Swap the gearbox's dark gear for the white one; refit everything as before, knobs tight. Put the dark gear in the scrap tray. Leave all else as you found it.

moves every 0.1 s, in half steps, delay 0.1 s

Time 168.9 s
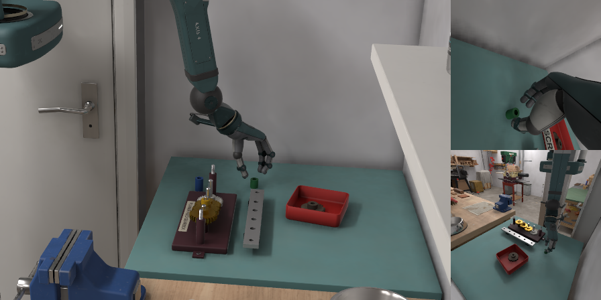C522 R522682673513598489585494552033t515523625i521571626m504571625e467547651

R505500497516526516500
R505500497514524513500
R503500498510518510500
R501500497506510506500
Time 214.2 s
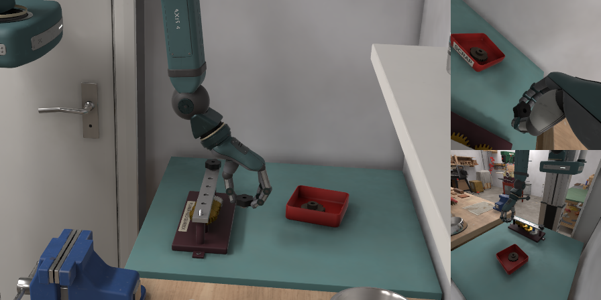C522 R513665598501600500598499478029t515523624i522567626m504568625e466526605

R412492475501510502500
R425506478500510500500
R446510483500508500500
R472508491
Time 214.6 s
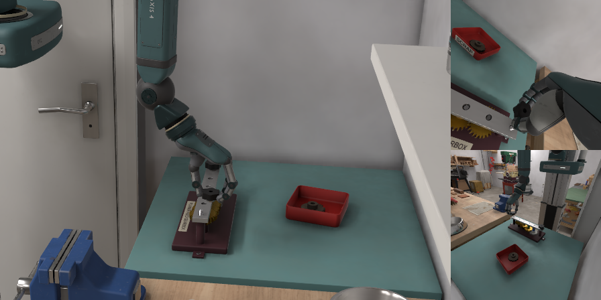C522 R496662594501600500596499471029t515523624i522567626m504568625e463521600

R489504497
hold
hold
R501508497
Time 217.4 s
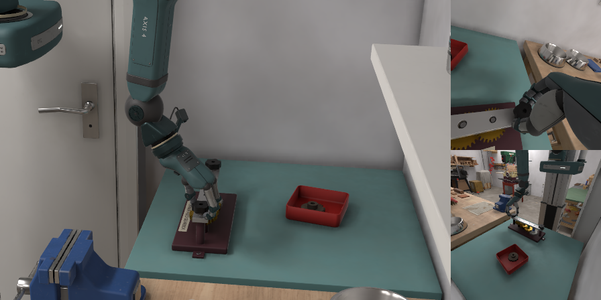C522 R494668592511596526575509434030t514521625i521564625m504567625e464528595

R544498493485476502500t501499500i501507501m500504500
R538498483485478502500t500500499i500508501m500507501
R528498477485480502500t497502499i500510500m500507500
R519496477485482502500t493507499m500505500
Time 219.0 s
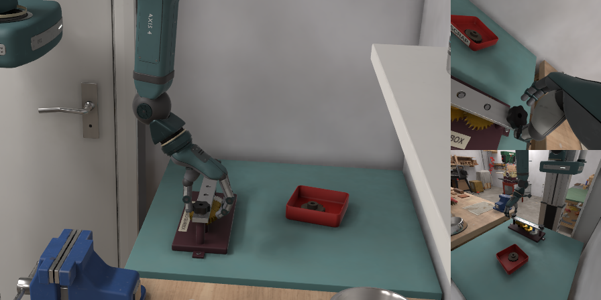C522 R496668591500600500595500469050t505511624i522576626m504576625e464527597

R521500516t511504501
R527500507500498500500t510507501
R530500499500498500500t507510500
R527500491499500498500t504513500
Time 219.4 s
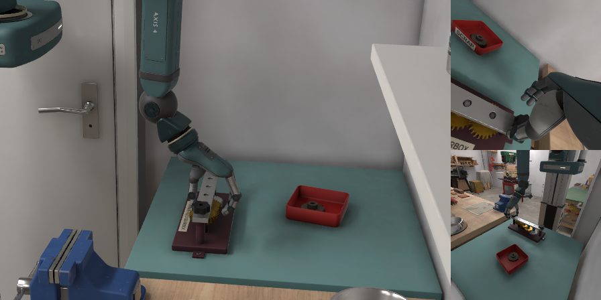C522 R499668594500600500596500472055t517506625i522576626m504576625e465527599

R524500482499502498500t500514499
R517500477500504500500t495515499
R507500473500504500500
R499500470499506498500
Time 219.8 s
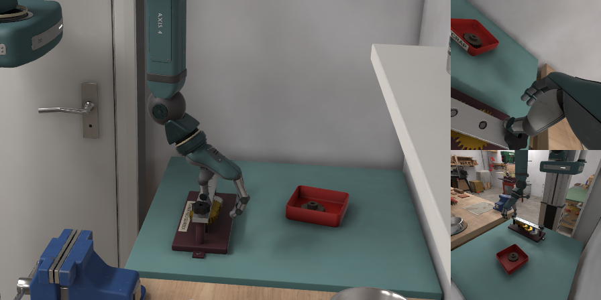C522 R503668591500600500595500470044t529517624i522576626m504576625e465528599

R488500475500506500500t488502500
R478502485t486496501
R473504493498502501500t487491501
R471504503t489487501
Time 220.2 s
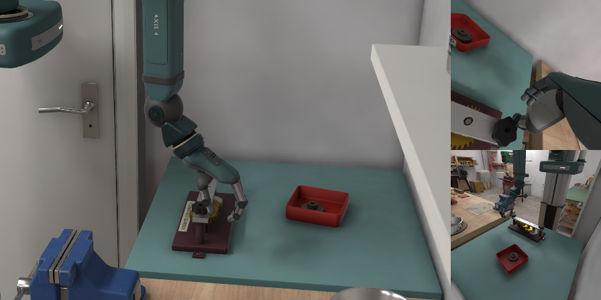C522 R501668586500600500594500466031t515530622i522576626m504576625e464527595

R473504509t495485501
R477502516500498500500t500485502
R483502523500496500500t505487501
R493502527500494500500t507491501
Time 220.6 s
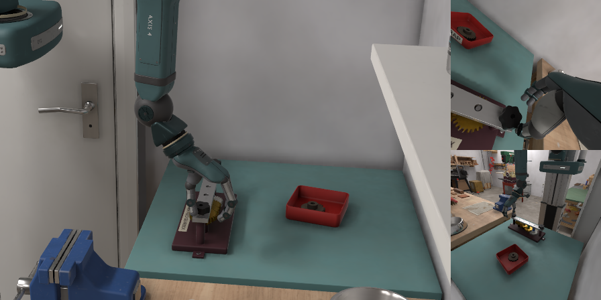C522 R496668588500600500594500467045t505516623i522576626m504576625e464528595

R502500524500494500500t510495501
R512500521500494500500t508500501
R519500517t507503501
R522500510500496500500t505506500
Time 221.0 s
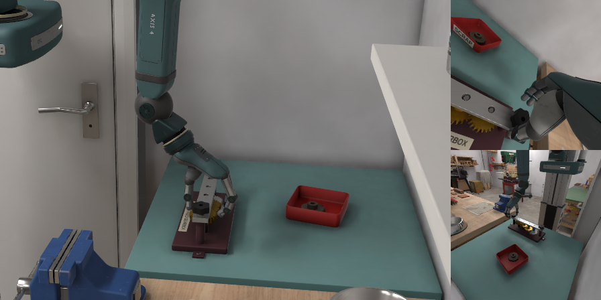C522 R497668593500600500596500471054t514507624i522576626m504576625e465528598

R525500504t503509500
R527500494500500500500t501511500
R524500486t498513500
R517500477500504500500t495514499
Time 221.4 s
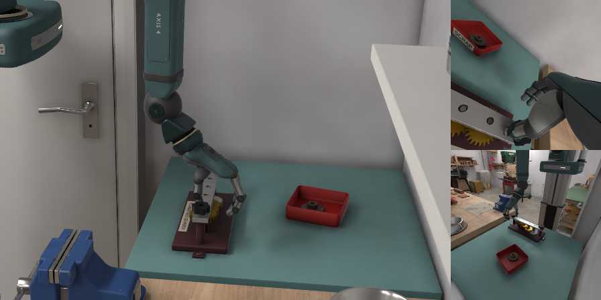C522 R501668593500600500596500472054t523508625i522576626m504576625e466528600

R510500473500506500500t492512499
R502500471499506498500t490511499
R491500473499504498500t485509499
R479502480498504501500t485499500
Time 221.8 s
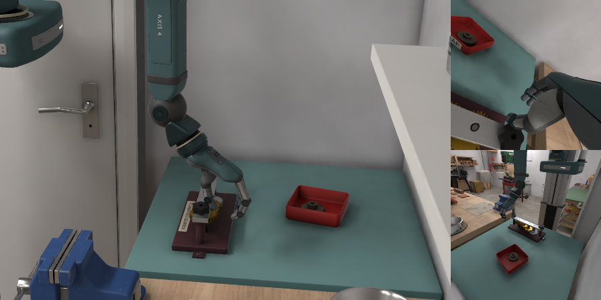C522 R503668588501600500595499467035t525526623i522576626m504576625e465528597

R473502490t485494500
R471502503t488490501
R473502509500500500500t493487501
R476504514t499486502
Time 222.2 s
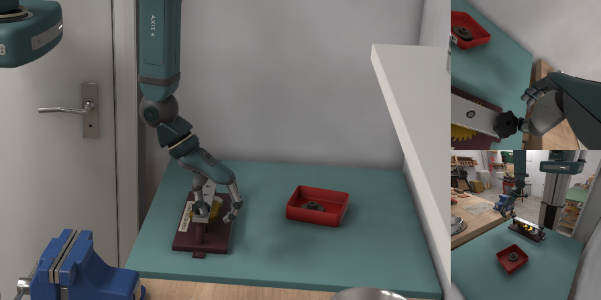C522 R499668586500600500594499466035t507526622i522576626m504576625e464528594

R480502518500498500500t503488502
R489502525500494500500t506491501
R499500526500494500500t509494501
R507500524500494500500t510499501
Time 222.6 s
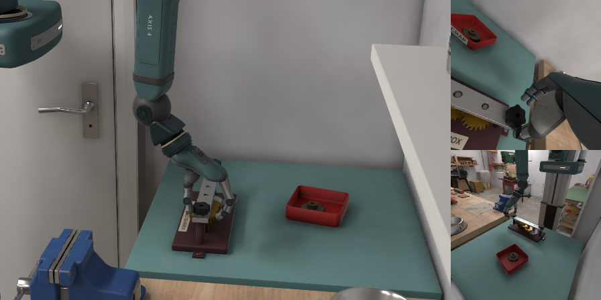C522 R496669590501600500595499468050t506511624i522576626m504576625e464528596

R516500521500494500500t510503501
R521502513t507506500
R526500506500498500500t505508500
R526500497t502510500
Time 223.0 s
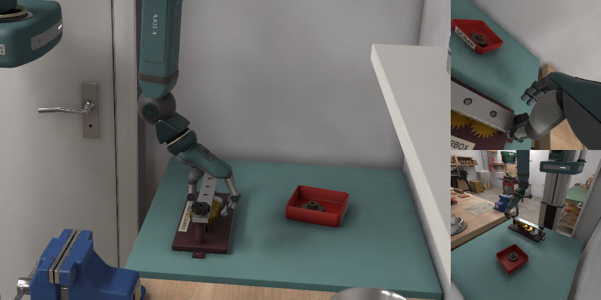C522 R498669594500600500596500472054t517507625i522576626m504576625e465528599

R525500488t499511500
R520500479500504500500t496513499
R515500473t493513499
R505498472500504500500t491511499
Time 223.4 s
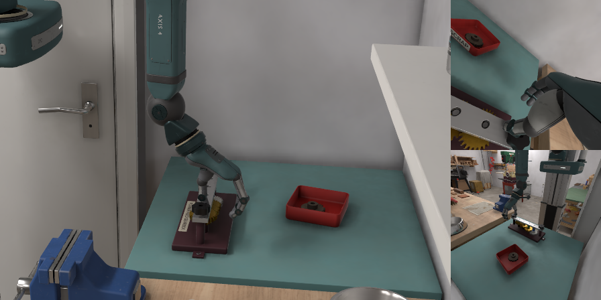C522 R503669592500600500595500470049t527512624i522576626m504576625e465528599

R494500473497502499500t485509499
R485502481493492504500t483501500
R476504495486478508500t485495500
R471504503481472511500t490490501
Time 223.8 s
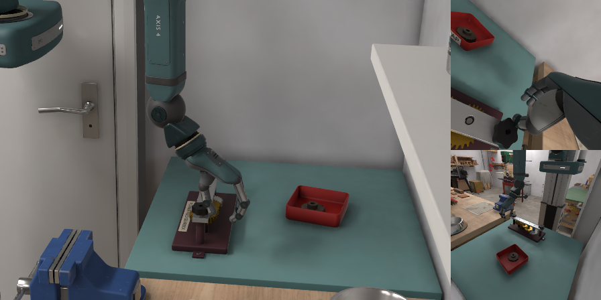C522 R502668586499600497596500472032t515529622i522576626m504576625e464528596

R468504505481472511500t495488501
R470504508486476508500t500487502
R476502514489480504500t504492501
R479502516491482505500t506499501
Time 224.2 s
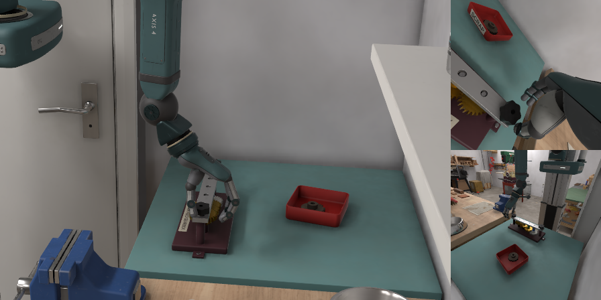C522 R496669587494599484599504490045t508516624i522576626m504576625e464527596

R482502517491482505500t506502501
R487500517491482505500
R494496517491480505500t502501500
R496496516491480505500
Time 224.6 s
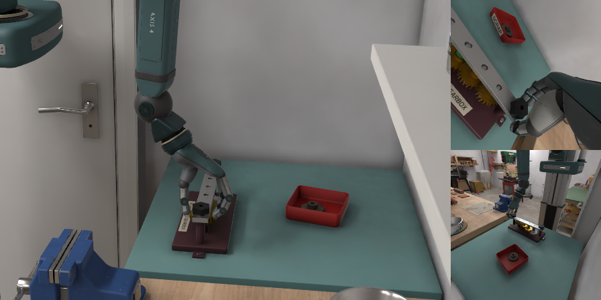C522 R493669591494597477600507503044t514517625i522576626m504576625e465527598

R497496515491482505500
R499498510
R500500504498496501500
hold
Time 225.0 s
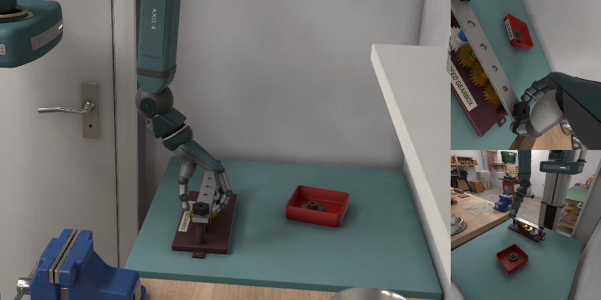C522 R492668593494596472599510513044t515517624i522576626m504576625e465526601

hold
Rt500505500i500494500m500496501
hold
Rt500505500i500494500m500495500
Rt500504500i500494500m500494500
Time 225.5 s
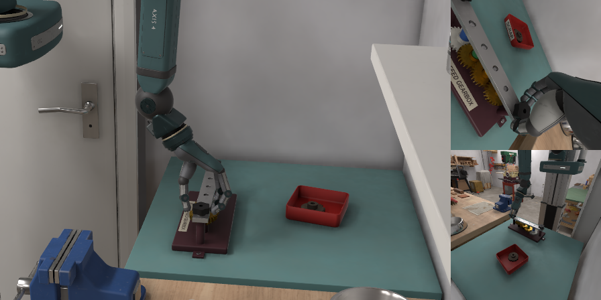C522 R492669593494596471599510513037t515520624i522572626m504573626e465526601

Rt500504500i499499500m500494500
Rt500499500m500498500
Rt501512497i499490497m500497498
Rt502524493i499482495m500493497
R499498498502502499500t503533489i499477493m500489496
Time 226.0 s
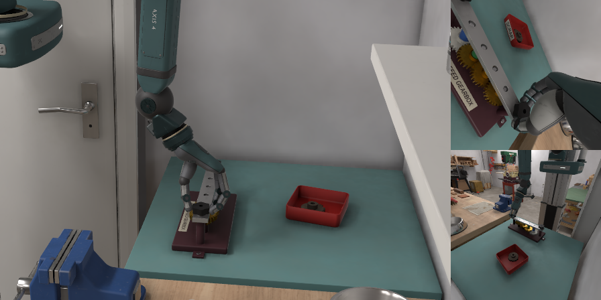C522 R492669593494596471599510513031t515523624i521569625m504569625e465526601

R499498498507512500500
R501498497514522501500t502528490i500479493
R501498495519528501500t502525492i500481494m501491497
R501498495519532501500t502522493i500484495m501492497
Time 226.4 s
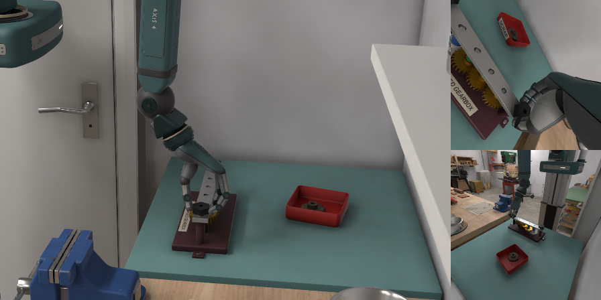C522 R492669593491597479599510503029t515524624i521568625m504568625e465526601

R501498495520534498500
R499498494520534498500
R499498494519534496500
R499498494519534496500
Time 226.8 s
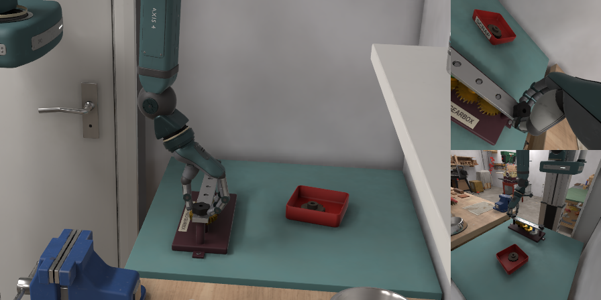C522 R492668593489599495598510481029t514524624i522568625m504568625e464525599

R497498495518534494500t503526492i498483495
R498498497518534494500t503524493
R498498497517534493500t503527491i498481494m500491497
R495498496518534492500t504530489i499479493m500490497
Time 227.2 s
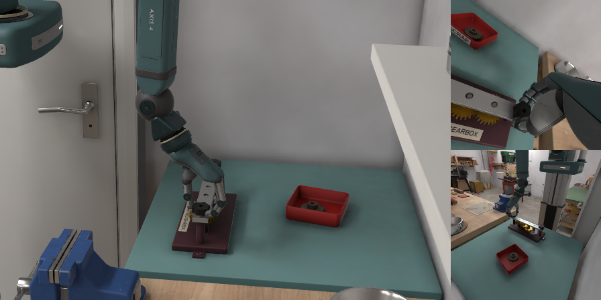C522 R493668593494599511590510458029t515524624i522568626m504568624e464525597

R495498496517534490500t504532488
R495498496517532490500
R496498498516530488500
R496500498515526489500
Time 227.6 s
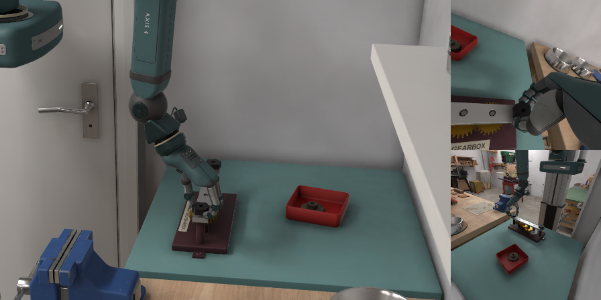C522 R492668592505597523579510439028t515524624i523567626m504568624e464527595

R496498498509516492500
R497498499503506498500
hold
hold
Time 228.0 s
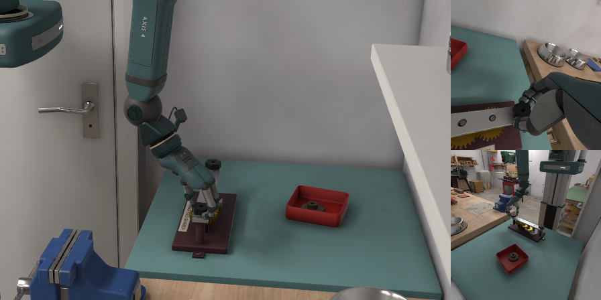C522 R492668592512596527573510432028t515524624i523567626m504568624e464528594

Rt502517496i498489497m500495499
Rt499500500i499500500m500499500
Rt500498500i500502500m500502500
Rt500497500i501504500m500504500
Rt500492499i500510499m500510500
Ri499509499
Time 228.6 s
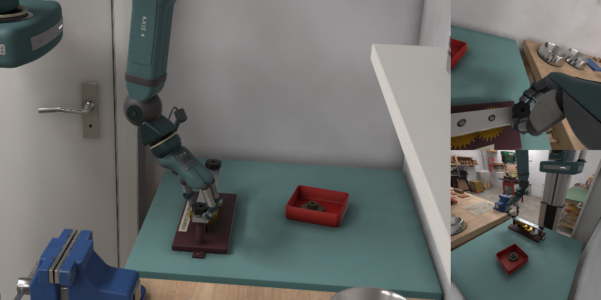C522 R492668592512596527573510432034t515521624i523570626m504571624e464528594

Rt500496500i498505500m500503501
Rt500500501
R501500502497494502500m500499500
R501500502492484507500t500501500
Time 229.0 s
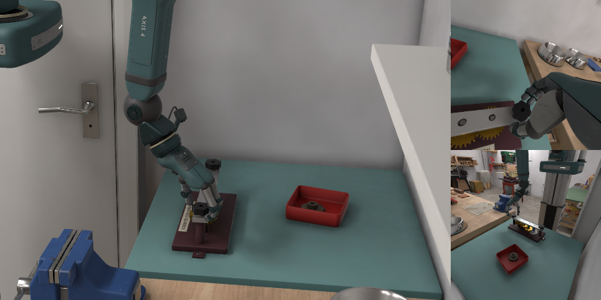C522 R492668592512596527573510432048t515515624i522578626m504577625e464528594

R504500502488476511500
R504500502485470511500
R504498502483466510500
R502498503483466510500
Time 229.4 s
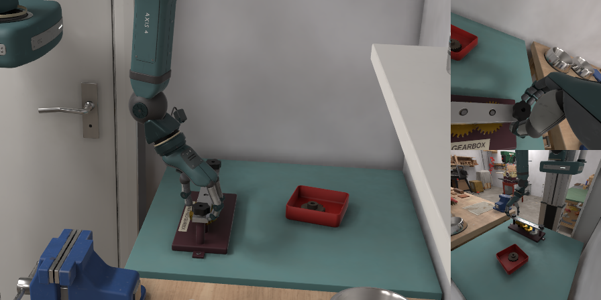C522 R492668592502598520582510444047t515516624i521578626m504577625e464526595

R503500505483466510500
R503500505483466507500
R502500503483466507500
R500500504482466506500
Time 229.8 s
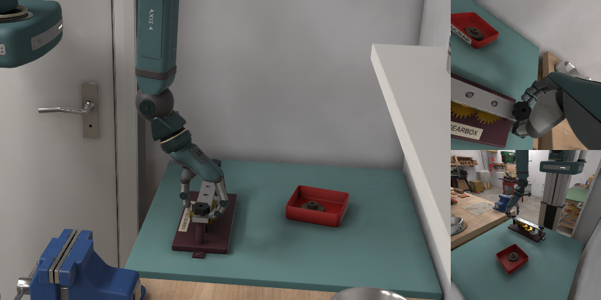C522 R492668592492599506593510465047t515516624i521578626m504577625e464525597

R500500504481466504500
R500500504481468504500
R499500505482468501500
R499500505482468501500
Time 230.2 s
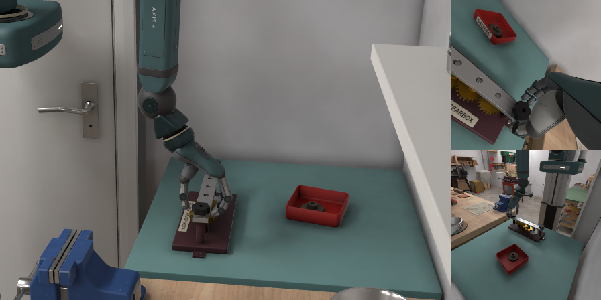C522 R492668593489599491599510487047t515516624i521578626m504577625e464525599

R499502505482468501500
R499502505481470499500
R498500504486478499500
R498500501493490500500
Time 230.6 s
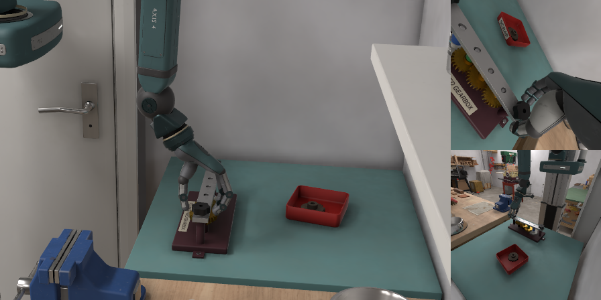C522 R492669593492596475599510509047t515516624i521578626m504577625e465526601

R500500500
hold
R502498499500500500500
Rt500505500i500494500m500496500
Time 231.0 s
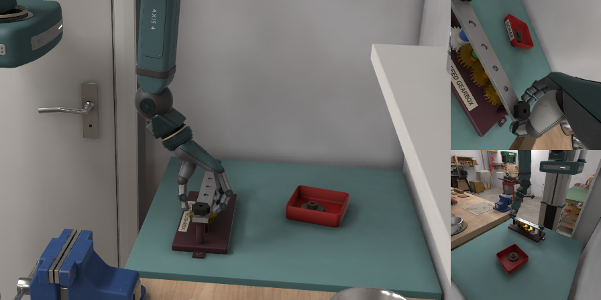C522 R492669593494596472599510513047t515516624i521578626m504577625e465526601

R500500500
Rt500505500i500494500m500496500
Rt500504500i500494500m500496500
Rt500504500i500494500m500496500
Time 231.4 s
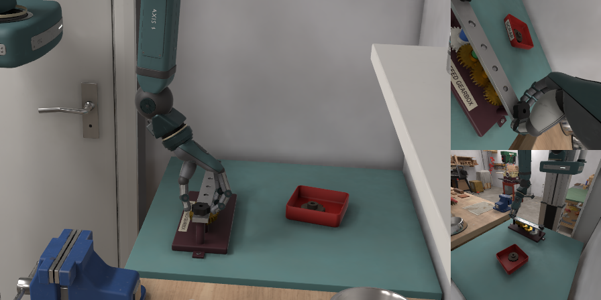C522 R492668593494596472599510513036t515521624i521571626m504573625e465526601

Rt500504500i500499499m500496500
Rt500499500i500500499m500496500
Rt500501499i500496499m500501500
Rt501513497i499488498m500497499
Rt502523494i499483496m500493498
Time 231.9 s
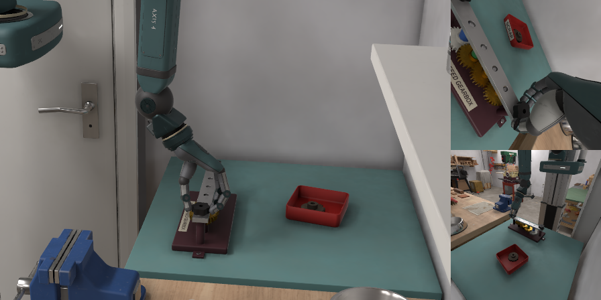C522 R492668593494596472599510513032t515522624i522570625m504570625e465526601

R499500498504506500500t502523494i499483496m500492498
R501498497510516501500i499483495
R501498495517526502500
R501498495519532501500t503525492i499482494m501492497
